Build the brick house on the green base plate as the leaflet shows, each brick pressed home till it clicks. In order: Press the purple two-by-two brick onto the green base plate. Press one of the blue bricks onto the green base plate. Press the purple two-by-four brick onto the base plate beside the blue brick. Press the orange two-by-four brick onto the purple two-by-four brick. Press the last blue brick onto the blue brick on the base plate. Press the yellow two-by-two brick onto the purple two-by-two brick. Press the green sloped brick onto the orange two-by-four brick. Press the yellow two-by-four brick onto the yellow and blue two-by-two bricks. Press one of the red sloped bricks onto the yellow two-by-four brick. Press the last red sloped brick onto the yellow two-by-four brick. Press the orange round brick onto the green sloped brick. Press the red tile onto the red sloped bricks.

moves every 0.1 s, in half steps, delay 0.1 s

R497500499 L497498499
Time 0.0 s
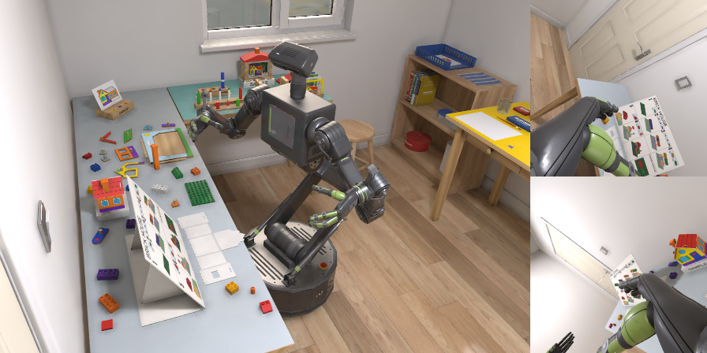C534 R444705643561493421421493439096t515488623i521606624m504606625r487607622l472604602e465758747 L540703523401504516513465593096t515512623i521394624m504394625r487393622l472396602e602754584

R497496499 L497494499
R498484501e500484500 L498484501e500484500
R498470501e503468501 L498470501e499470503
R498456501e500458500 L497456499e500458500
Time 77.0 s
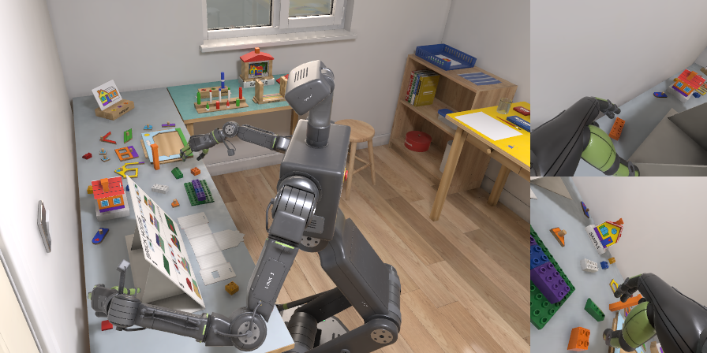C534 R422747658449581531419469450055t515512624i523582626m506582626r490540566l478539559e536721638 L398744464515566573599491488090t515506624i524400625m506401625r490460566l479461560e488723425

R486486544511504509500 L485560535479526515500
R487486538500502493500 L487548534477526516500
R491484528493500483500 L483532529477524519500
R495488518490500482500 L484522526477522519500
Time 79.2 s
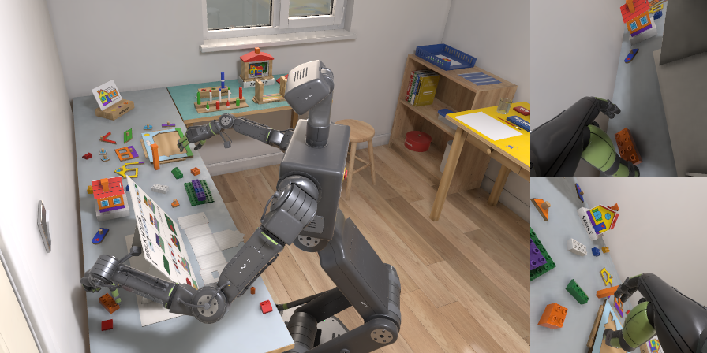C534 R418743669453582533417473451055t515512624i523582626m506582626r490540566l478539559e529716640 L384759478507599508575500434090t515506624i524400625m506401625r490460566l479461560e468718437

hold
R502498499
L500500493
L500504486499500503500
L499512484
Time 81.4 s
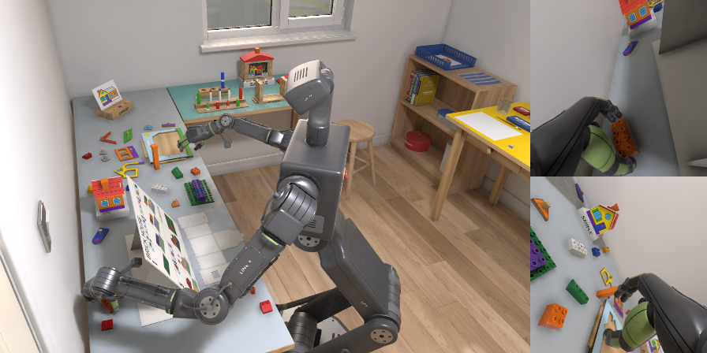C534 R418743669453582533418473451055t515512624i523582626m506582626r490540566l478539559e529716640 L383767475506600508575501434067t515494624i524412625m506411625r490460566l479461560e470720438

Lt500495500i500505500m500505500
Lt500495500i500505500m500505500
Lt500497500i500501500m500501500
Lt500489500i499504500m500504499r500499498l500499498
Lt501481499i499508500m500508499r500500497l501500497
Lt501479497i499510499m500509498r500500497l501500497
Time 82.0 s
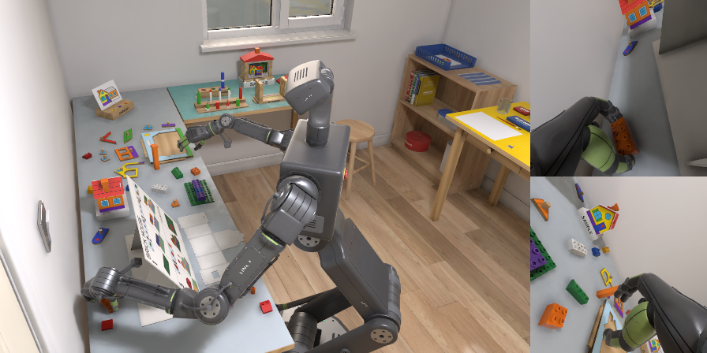C534 R418743669453582533418473451055t515512624i523582626m506582626r490540566l478539559e529716640 L383767475506600508575501434059t515490625i524416625m506416625r490460564l478461558e470720438

Lt501479497i499511499m500511498r500500497l501499497
Lr500500497l501499498
Lr500500497l500500498
Lr500500497l500500498
hold
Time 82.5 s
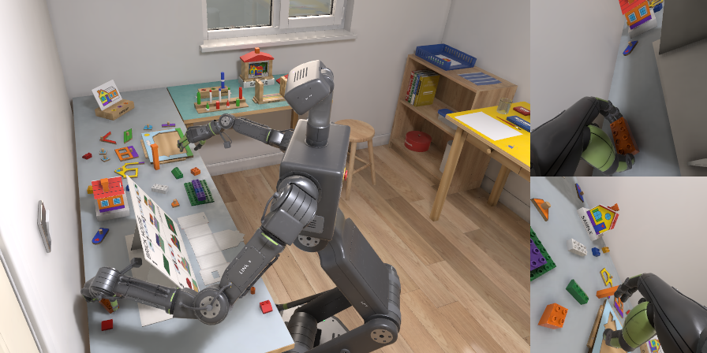C534 R418743669453582533418473451055t515512624i523582626m506582626r490540566l478539559e529716640 L383767475506600508575501434058t515489624i524416625m506416625r490460560l479460554e470720438

R502494496 L505492494503502501500r500499498l500499498
R499488491 L510480483506504501500
R497476482498500501500 L520476469509508503500
R493462473497498502500 L530480455513512505500r500499499l500499499
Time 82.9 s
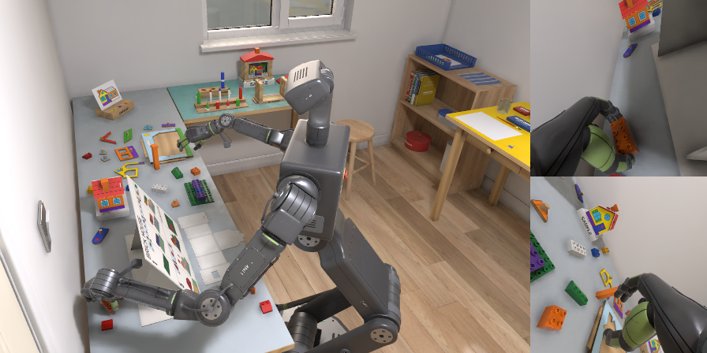C534 R418741667453582533418472451055t515512624i523582626m506582626r490540566l478539559e529716641 L385764472505599512573504432058t515489624i524416625m506416625r490459557l478459552e472720435

R491450462497498502500 L538482447517516507500
R487440453497498502500 L544474440522520511500
R487440450496500501500 L540454453519520516500r499499499
R489446456494500502500 L533424474511518519500
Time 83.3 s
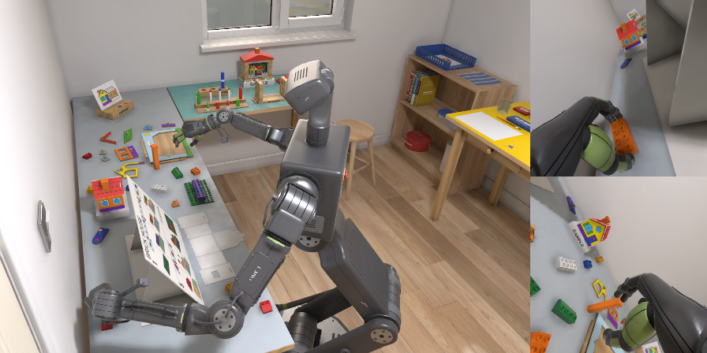C534 R415730658451582530418470451055t515512624i523582626m506582626r490540566l478539559e528714641 L393757461499597525563520425058t515489624i524416625m506416625r490458556l478458551e480719426

R493458469 L525404497503516522500
R496472481497498502500 L516398516495514525500
R498484490 L509402530491512526500
L507402539488510525500
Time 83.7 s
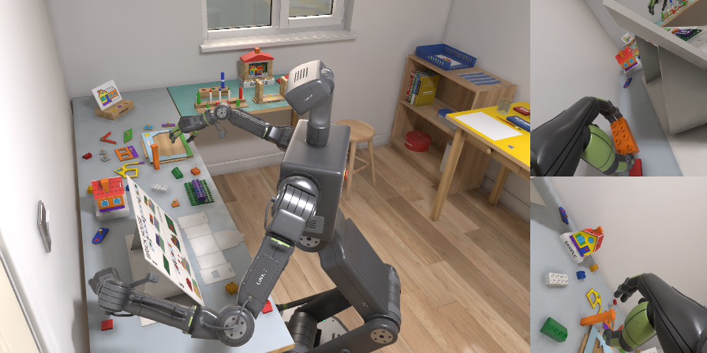C534 R413723653450582528419468451055t515512624i523582626m506582626r490540566l478539559e526714641 L396736464484596524549529418058t515489624i524416625m506416625r490458556l478458551e484716420

L509406545487510526500
L511408551485510527500
L514410556482510527500
L518414558479510526500
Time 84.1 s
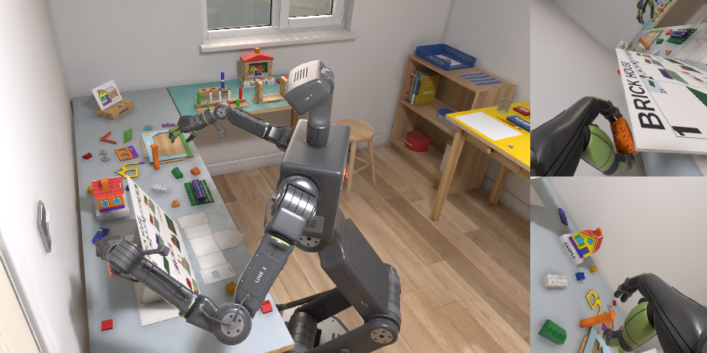C534 R413723652450582528419467451055t515512624i523582626m506582626r490540566l478539559e526714641 L397717474466593514537527411058t515489624i524416625m506416625r490458556l478458551e480711418

L521418561479510526500
L523422564478508525500
L527424567477508526500
L528424568477508526500
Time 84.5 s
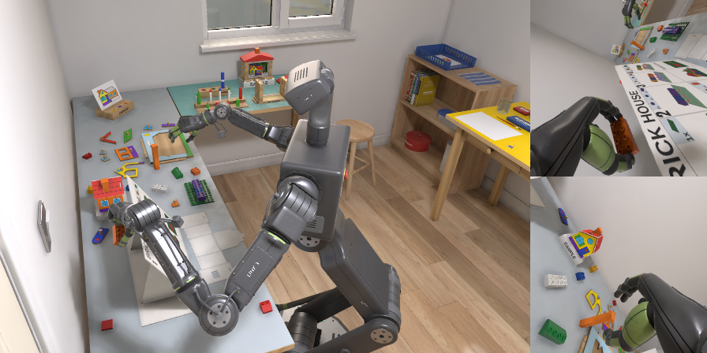C534 R413723653450582528419467451055t515512624i523582626m506582626r490540566l478539559e526714641 L400702486452587503528519406058t515489624i524416625m506416625r490458556l478458551e474707419

L529432563479508522500
L526442555482506520500
L521456541486504515500
L515468529491502511500
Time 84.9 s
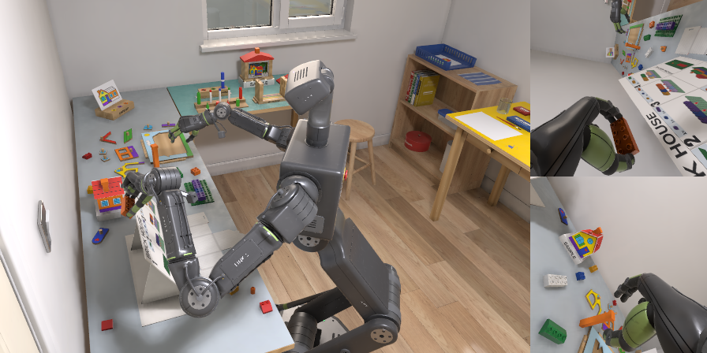C534 R413723653450582528419467451055t515512624i523582626m506582626r490540566l478539559e526714641 L405687499437578492521507402058t515489624i524416625m506416625r490458556l478458551e460699428

L510480518495502506500
hold
hold
L502500496500500500500
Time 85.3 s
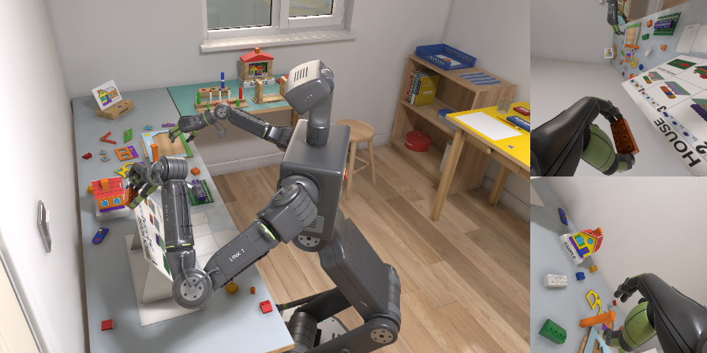C534 R413723653450582528419467451055t515512624i523582626m506582626r490540566l478539559e526714641 L406685502435576490520505402058t515489624i524416625m506416625r490458556l478458551e458698431

hold
L502498499 B500498501
B500492507
B500483515
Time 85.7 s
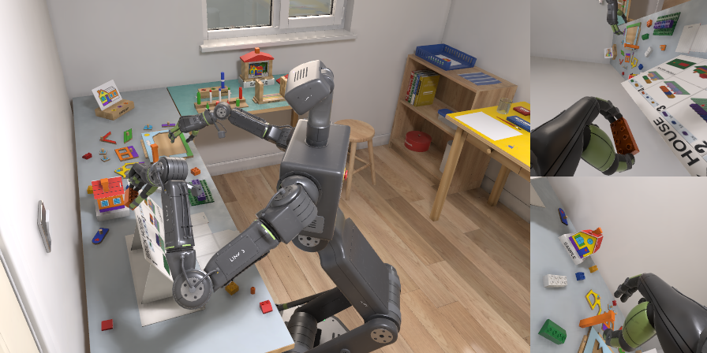C534 R413723653450582528419468451055t515512624i523582626m506582626r490540566l478539559e526714642 L406685501435576490520505402058t515489624i524416625m506416625r490458556l478458551e458698431

B501474524
B501465531
B501458537
B502451543
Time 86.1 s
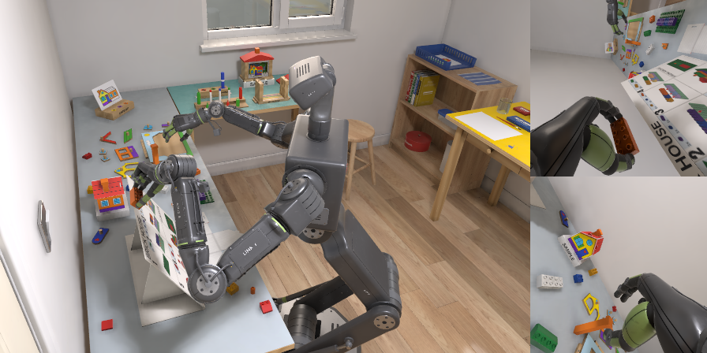C534 R404723655448582523424468444055t515512624i523582626m506582626r490540566l478539559e518714654 L412685504436576484529505404058t515489624i524416625m506416625r490458556l478458551e470698438

B503445549
B503442553
B503439555
B504437557
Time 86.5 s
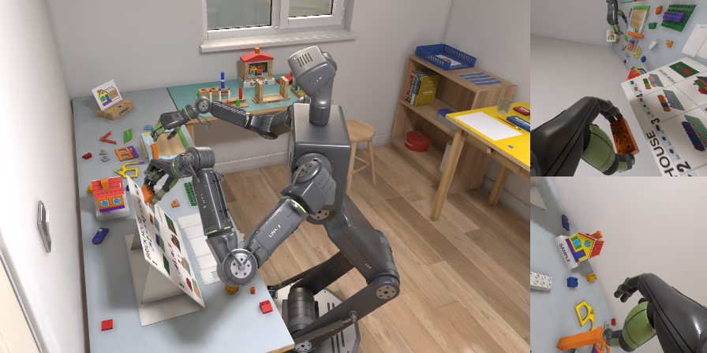C534 R390723656445582514434468432055t515512624i523582626m506582626r490540566l478539559e501714674 L420685508440576475544505410058t515489624i524416625m506416625r490458556l478458551e488698453

B504437557
B503437557
B503438556
B503442552
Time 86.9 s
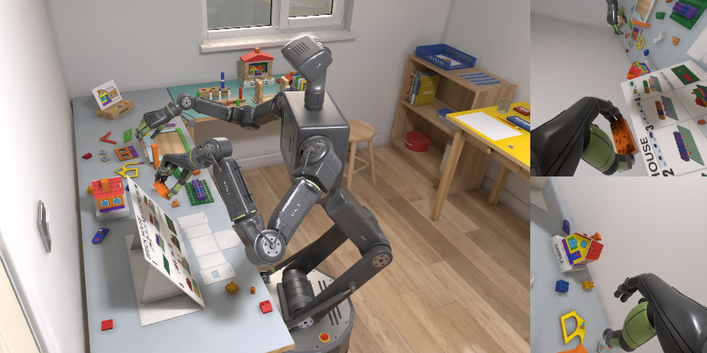C534 R375724656443582506445467423055t515512624i523582626m506582626r490540566l478539559e486714687 L428685514444576466557505418058t515489624i524416625m506416625r490458556l478458551e501698467

B503447547
B502453542
B502459537
B501467530
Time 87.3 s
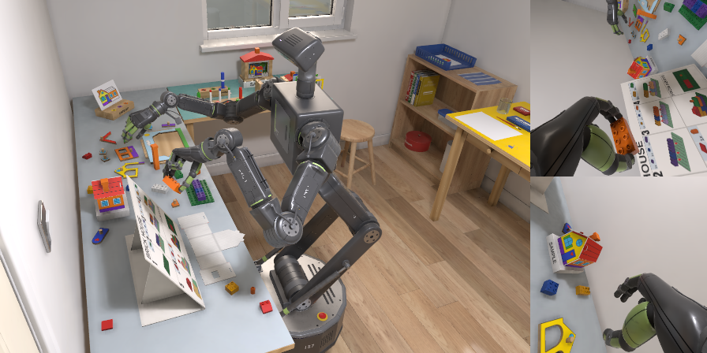C534 R362724654443582498456467416055t515512624i523582626m506582626r490540566l478539559e466714701 L434685521450576458568505426058t515489624i524416625m506416625r490458556l478458551e514698485

B500475522
B500484515
B500492507
hold
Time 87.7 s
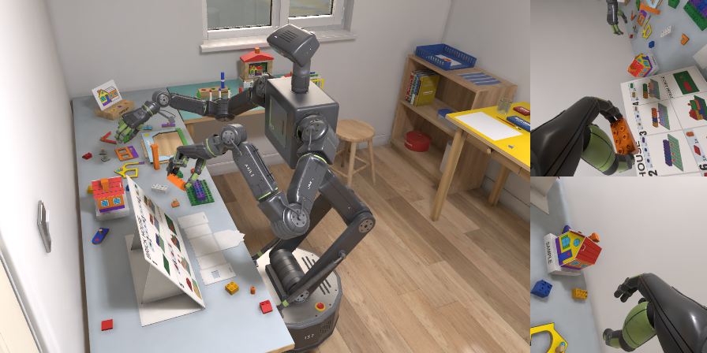C534 R356723652443582494461467414055t515512624i523582626m506582626r490540566l478539559e456714706 L436685524452575455572505431058t515489624i524416625m506416625r490458556l478458551e520698494

hold
hold
hold
hold
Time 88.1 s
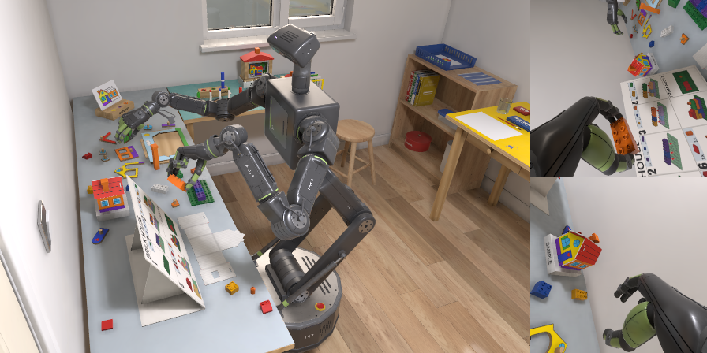C534 R356723652443582495461467414055t515512624i523582626m506582626r490540566l478539559e456714707 L436685523452576455572505431058t515489624i524416625m506416625r490458556l478458551e519698495

hold
hold
hold
L504504509501502502500
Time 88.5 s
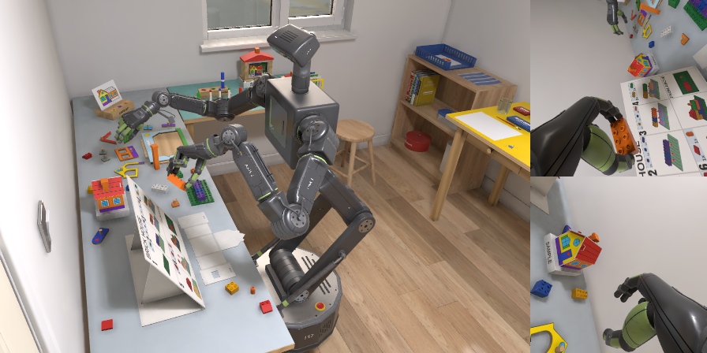C534 R356723652443582494461467414055t515512624i523582626m506582626r490540566l478539559e456714707 L436685524452576455572505431058t515489624i524416625m506416625r490458556l478458551e519698495

L502512523503506505500
L502524545507512507500
L502536562510514508500
L502546579514516510500
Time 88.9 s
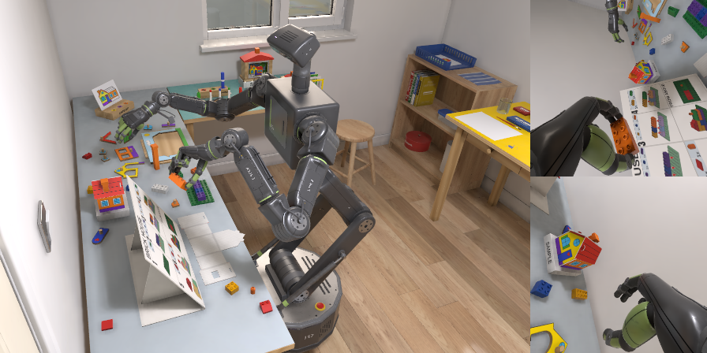C534 R356723652443582494461467414055t515512624i523582626m506582626r490540566l478539559e456714707 L436690533446575463566511426058t515489624i524416625m506416625r490458556l478458551e520703497

L501552589518518509500
L501554592522520511500
L498554592525522512500
L498552589528522512500
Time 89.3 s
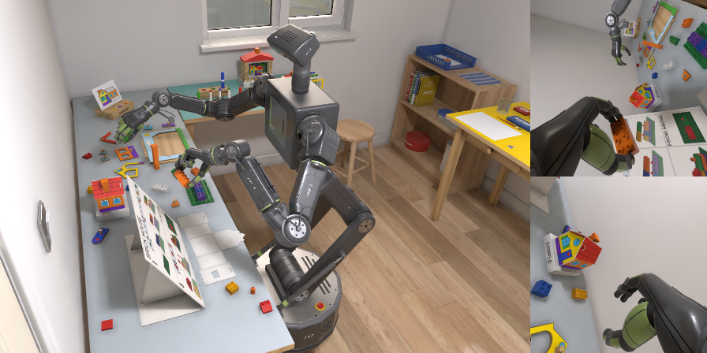C534 R356723652443582494461467414055t515512624i523582626m506582626r490540566l478539559e456714707 L435702553436575483554528420058t515489624i524416625m506416625r490458556l478458551e524716504

L499552586527522511500e525562551
L498552589522520504500e509554552
L497550590517518493500e487540548
L495550591512516479500e461528549
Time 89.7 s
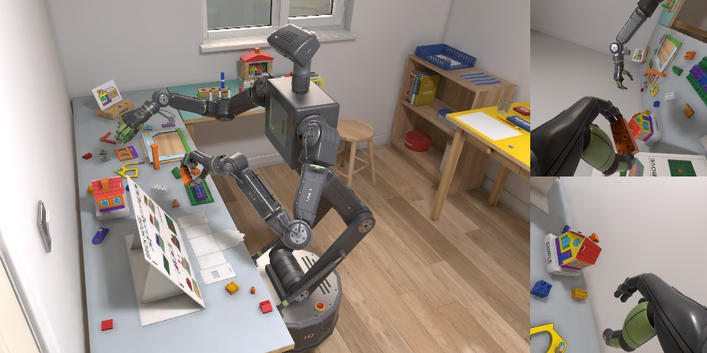C534 R356723652443582494461467414055t515512624i523582626m506582626r490540566l478539559e456714707 L434712571433574503542542420058t515489624i524416625m506416625r490458556l478458551e527725512

L494550589507516471500
L491550592503514466500
L492548591502514464500
L493548592499514464500
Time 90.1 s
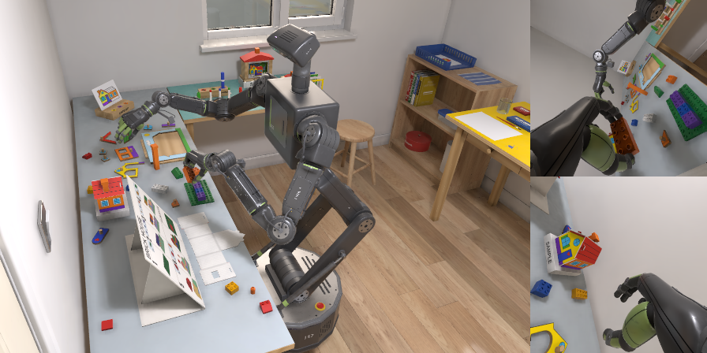C534 R356724652443582494461467414055t515512624i523582626m506582626r490540566l478539559e456714707 L433725591452587513542536417058t515489624i524416625m506416625r490458556l478458551e516730523

L493550595497514463500e428488555
L493550595495512465500e426478551
L492550593492512467500e433478561
L492554593492512467500e439480577
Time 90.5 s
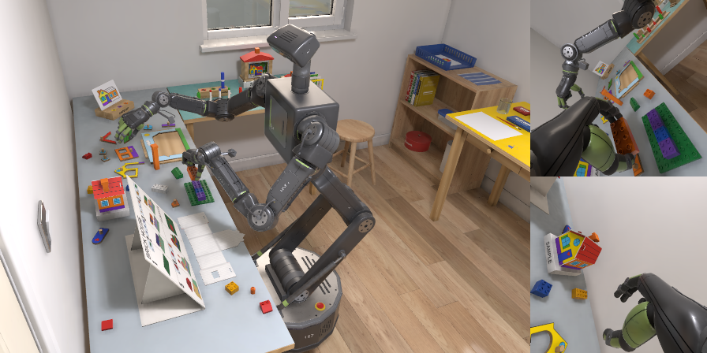C534 R356724652443582495461467414055t515512624i523582626m506582626r490540566l478539559e456714707 L432738615482597513541520411058t515489624i524416625m506416625r490458556l478458551e497726539

L492556591490512468500e444478580
L495562577488512469500e443464562
L497562558489510474500i500511499r500499500e446452542
L497550534493506483500e464462525
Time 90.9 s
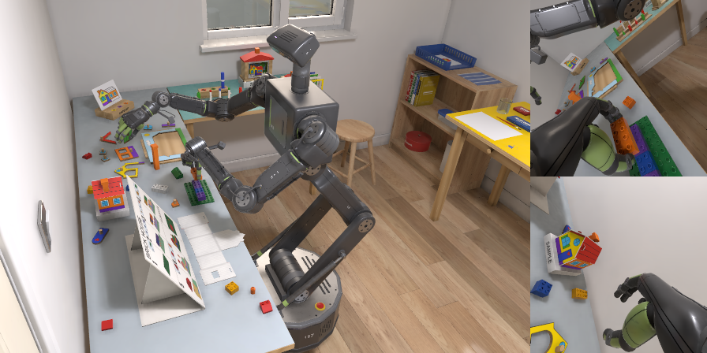C534 R356723652443582494461467414055t515512624i523582626m506582626r490540566l478539559e456714707 L431752632506600505536503407058t515489624i524416625m506416625r490458556l478458551e485719552

L497530514497502492500e483482514
L501514502e492494506
L502502499500500500500
hold
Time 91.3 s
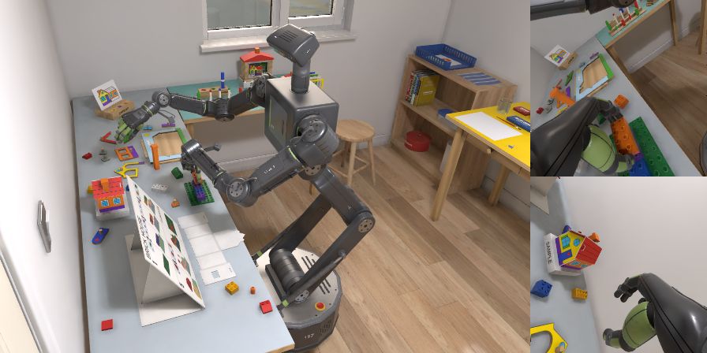C534 R356723652443582494461467414055t515512624i523582626m506582626r490540566l478539559e456714707 L431756633510599503535500406058t515490624i524416625m506416625r490457556l478458551e483716554

hold
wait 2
L503498498
L505496497
hold
